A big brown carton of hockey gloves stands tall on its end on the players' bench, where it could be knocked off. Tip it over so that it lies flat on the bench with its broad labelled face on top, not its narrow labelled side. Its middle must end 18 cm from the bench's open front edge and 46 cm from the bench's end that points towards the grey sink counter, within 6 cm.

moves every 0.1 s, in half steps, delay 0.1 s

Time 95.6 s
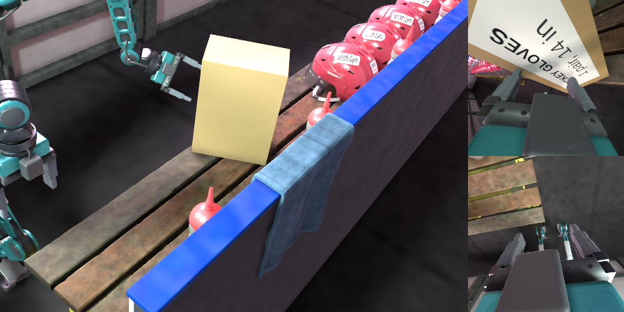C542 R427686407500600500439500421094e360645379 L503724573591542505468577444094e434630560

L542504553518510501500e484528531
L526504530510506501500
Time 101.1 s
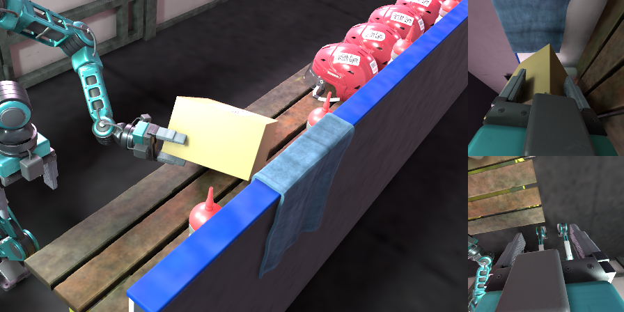C542 R427687407500600500439500421094e360645379 L498723488597497475508598518079e415693563

L481572458526510496500
L485568465524510498500
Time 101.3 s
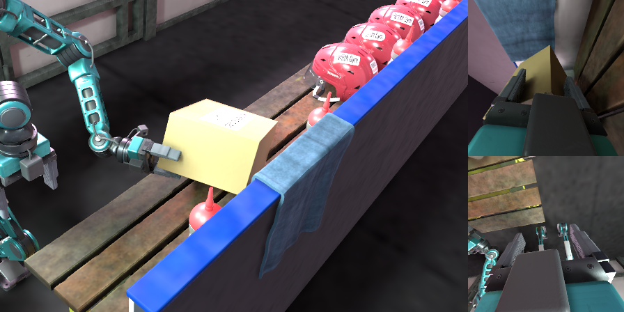C542 R427687407500600500439500421094e360645379 L496731483596497472511596528079e414699558

L488564471522508500500
L490558477522504502500
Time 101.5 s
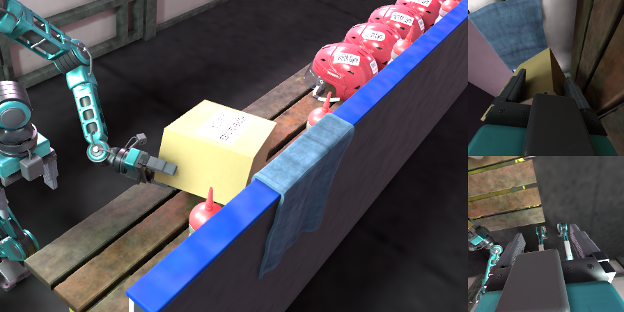C542 R427687407500600500439500421094e360645379 L494739479595500468512593535079e413702554

L486544475516502501500
L481526466
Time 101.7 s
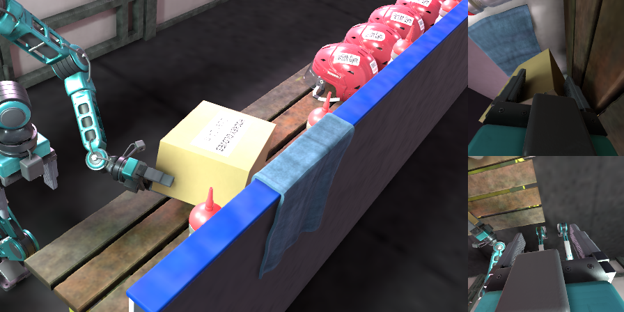C542 R427687407500600500439500421094e360645379 L493745477594502467513590542079e412704551

L475516460504500504500
L473514460505500508500
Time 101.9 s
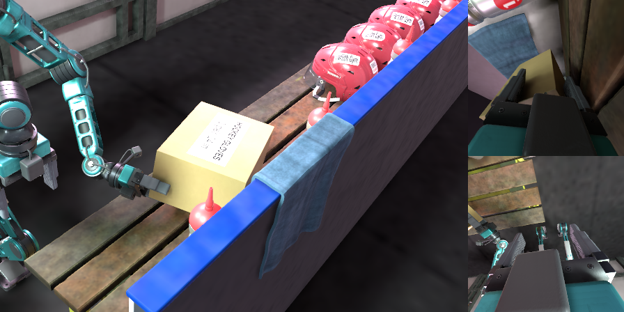C542 R427687407500600500439500421094e360645379 L491748473594503467512589544079e411707548

L477520466509500517500e499506486
L486524479514498525500e506498496
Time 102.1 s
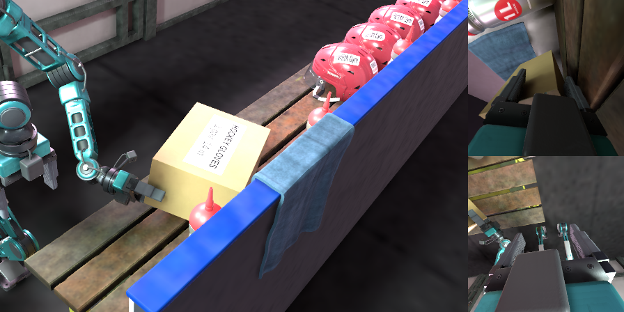C542 R427687407500600500439500421094e360645379 L488750468594508467509588546079e410709545

L489524485516500529500
L489524487516500531500
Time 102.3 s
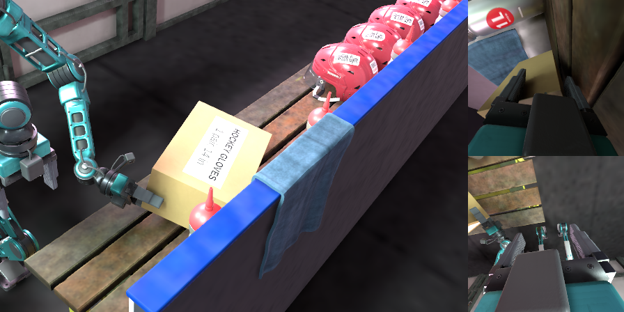C542 R427687407500600500439500421094e360645379 L487753466593519469499586551079e411708544

L491518489512500525500
L494508496
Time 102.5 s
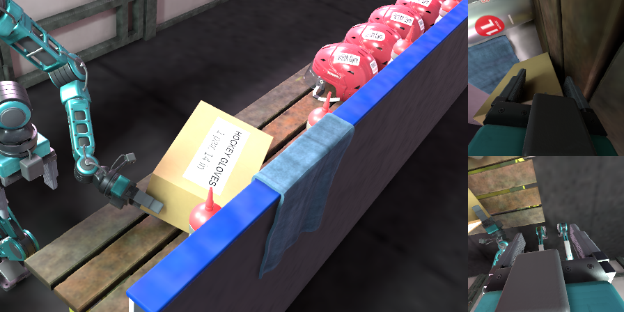C542 R427687407500600500439500421094e360645379 L486755465590531470490583555079e412708544

hold
hold
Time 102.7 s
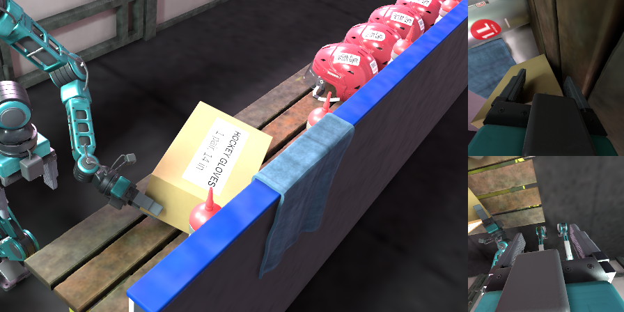C542 R427687407500600500439500421094e360645379 L485756465589534470488582556079e413708544

L492502501499496514500
L484506501494492530500
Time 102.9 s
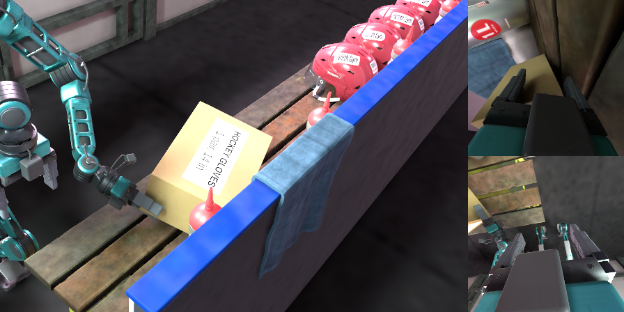C542 R427687407500600500439500421094e360645379 L485756465588537471484581556079e413707545

L478506498491490533500
L474506498489490531500
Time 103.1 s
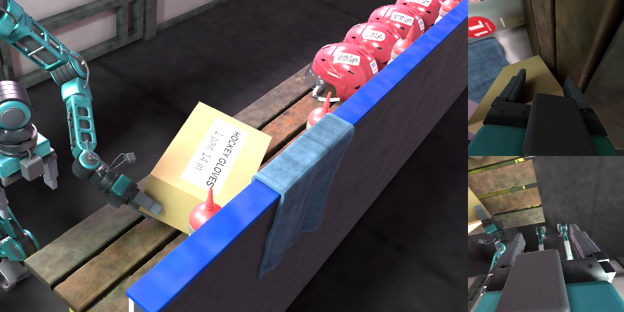C542 R427687407500600500439500421094e360645379 L483757465585545472474581553079e413707545

L468506499488488529500
L462502501484486525500
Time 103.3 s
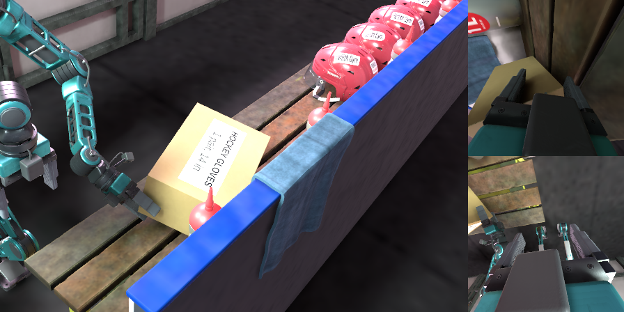C542 R427687407500600500439500421094e360645379 L480758465580553473463580548079e414706546

L452494502489488517500
L440484503493492509504
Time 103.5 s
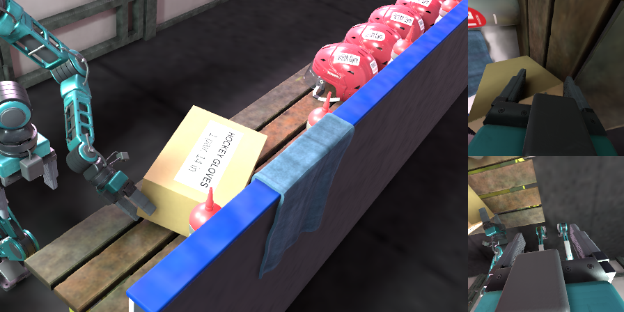C542 R427687407500600500439500421094e360645379 L474758465576559474453578540079e412707547

L431464509
L426448516500498500512
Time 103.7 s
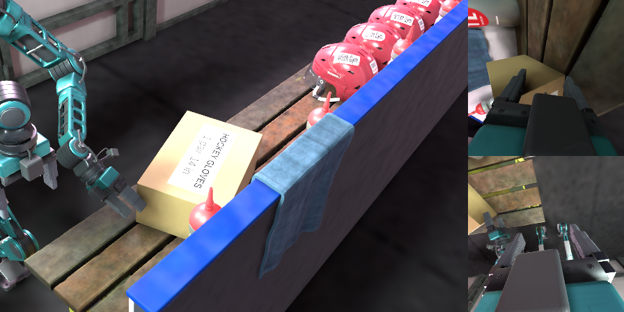C542 R427687407500600500439500421094e360645379 L468755465576560474451578538082e411707548

L430434521500500500500
L436430521500500500504
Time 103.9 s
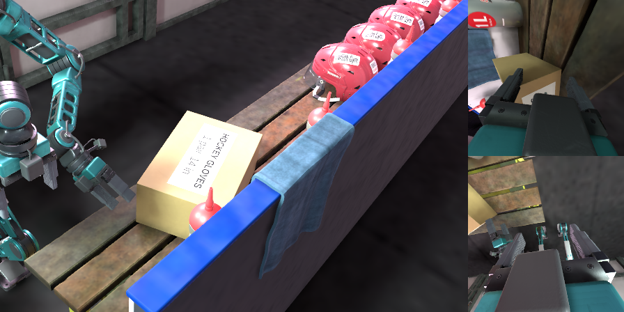C542 R427687407500600500439500421094e360645379 L460748467576560474451578538090e409706552

L444438520
L457452515
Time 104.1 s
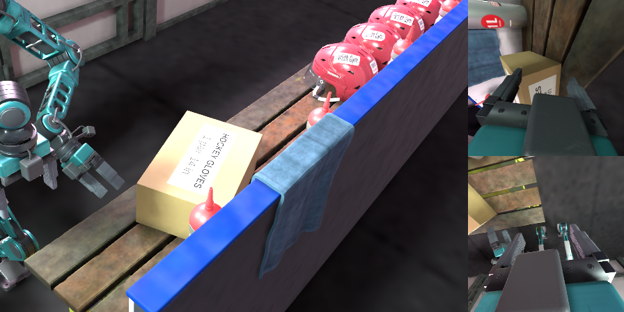C542 R427687407500600500439500421094e360645379 L453741469576560474451578538094e408704556

L477474508
hold
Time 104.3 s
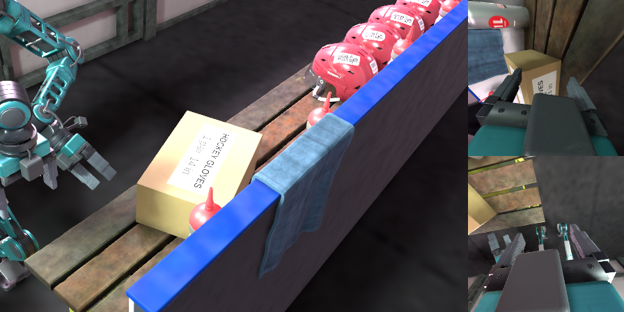C542 R427687407500600500439500421094e360645379 L449736471576560474451578538094e407703558

hold
L500500500
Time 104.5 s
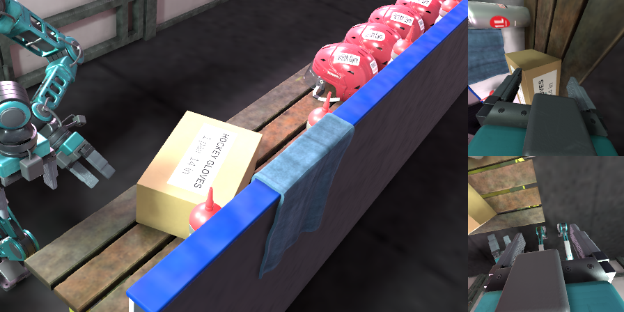C542 R427687407500600500439500421094e360645379 L449736471576560475451578538094e407703559

hold
hold
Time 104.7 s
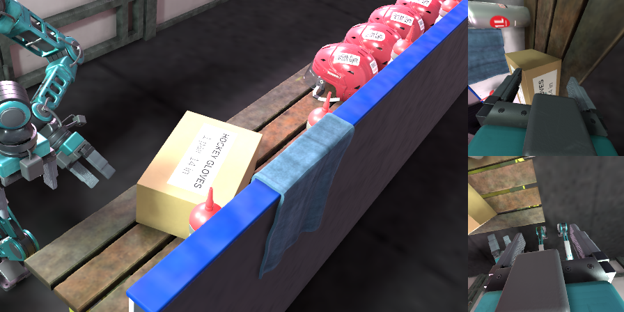C542 R427687407500600500439500421094e360645379 L449736471576560475451578538094e407703559

hold
hold
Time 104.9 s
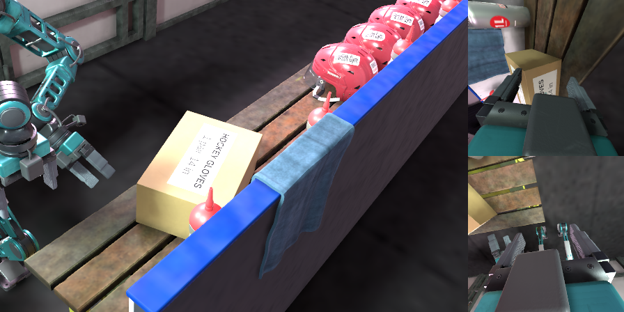C542 R427687407500600500439500421094e360645379 L449736471576560475451578538094e407703559

hold
hold
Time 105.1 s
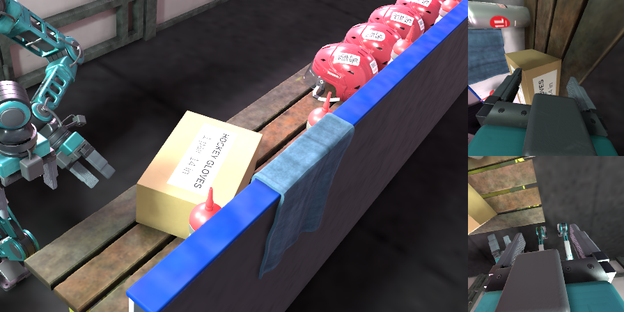C542 R427687407500600500439500421094e360645379 L449736471576560475451578538094e407703559

done
